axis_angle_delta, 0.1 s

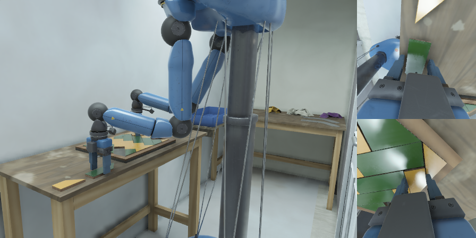R 533 -90 23, 0 0 -100, 71 -70 0, 49. L 304 403 9, 0 0 -100, 100 0 0, 62. Base. Camera -450 1064 388, 51 -84 -18, -85 -52 2

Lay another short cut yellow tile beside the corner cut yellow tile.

right position: 0.0 0.0 0.1; gripper: 5.9
left position: -0.1 0.0 0.0; rotation: -0.01 0.02 1.00 0.5; gripper: 3.9
base: 0.0 0.0 0.0
